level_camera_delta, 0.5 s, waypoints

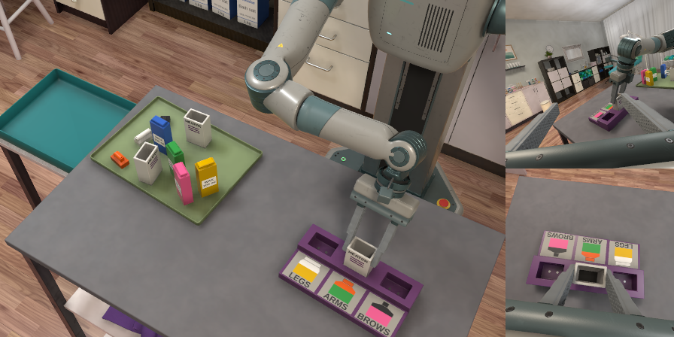R 228 1147 675, -25 90 -36, -82 0 58, 58. L 563 995 658, -95 7 -30, -29 12 95, 128. Base. Camera 1243, -1 78 62, 100 1 0

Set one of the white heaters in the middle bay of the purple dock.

R500501500500500500513 L500500500500500500500 B500500500
